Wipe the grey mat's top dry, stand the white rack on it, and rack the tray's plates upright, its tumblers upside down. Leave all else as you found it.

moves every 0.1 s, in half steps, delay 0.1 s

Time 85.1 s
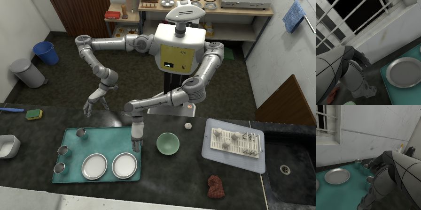C559 R407728376497586450417470453104t509490633i525612635m507613635r489613631e380693484 L465746329501594466497534594054t513484634i526414636m507414636r489457571e544670371

B513474483
B509484491
hold
hold
hold
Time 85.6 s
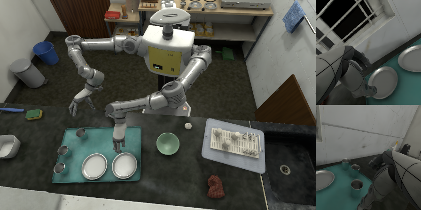C559 R387732378496587451415471456104t509490633i525612635m506613635r489613631e366693489 L444749329500594466502534594054t513484634i526414636m507414636r489457571e524670368

L503498503
hold
hold
hold
hold
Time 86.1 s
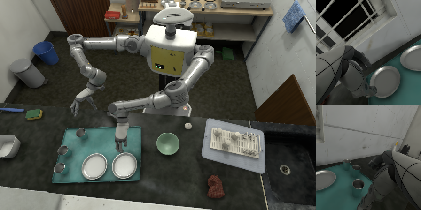C559 R388731378496587451415471456104t509490633i525612635m506613635r489613631e367693489 L445749329500594466501534594054t513484634i526414636m507414636r489457571e525671368

hold
hold
L500502500i500501500m500501500
L500520500t501496500i500504500m500505500
L503542500t501493500i500508499m500508499
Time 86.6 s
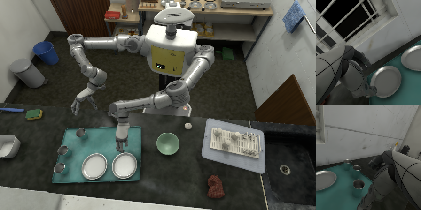C559 R389731378495587450415471456104t509490633i525612635m506613635r489613631e367693489 L446749329500594466501534594053t513484634i526415636m507415636r489457571e525671368

L504568501t502490500i500510499m500510499
L503584500t502489500i500511500m500510500
L503590497t502490500i500510500m500510500
L502584494500498500500t501496500i500503500m500504500
L502566494t500497500i500503500m500503500
